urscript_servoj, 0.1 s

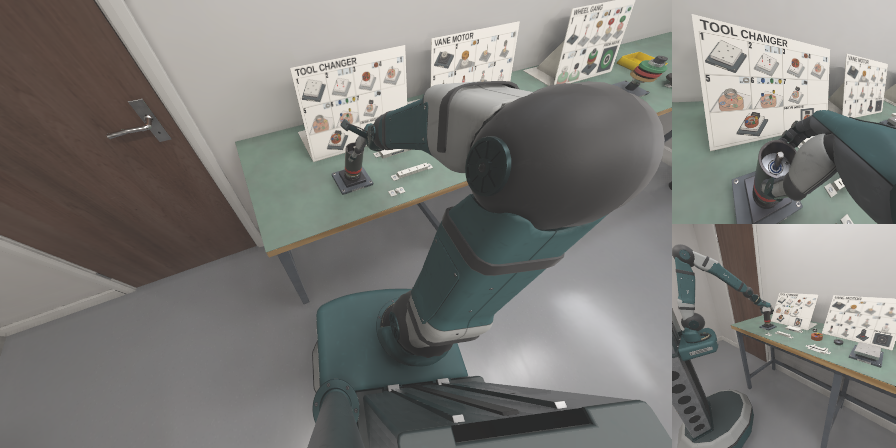R joints -2 4 125 6 40, 568 48 992, 22 39 -89, 87 -49 0, 51, tips 15 12 124, 24 79 126, 6 78 126. Torso joints 546. Base. Camera 8 166 1483, 52 -5 -85, -10 -99 0
servoj([-0.0287, 0.0624, 2.1900, 0.1134, 0.6931])
rq_move(119)
set_thumb([0.015, 0.012, 0.124])
set_index([0.024, 0.079, 0.126])
set_middle([0.006, 0.078, 0.126])
set_torso([0.546])
set_base([0.000, 0.000, 0.0000])

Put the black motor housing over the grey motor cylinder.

servoj([-0.0280, 0.0738, 2.2020, 0.0893, 0.6928])
rq_move(157)
set_thumb([0.016, 0.034, 0.120])
set_index([0.023, 0.067, 0.124])
set_middle([0.007, 0.067, 0.123])
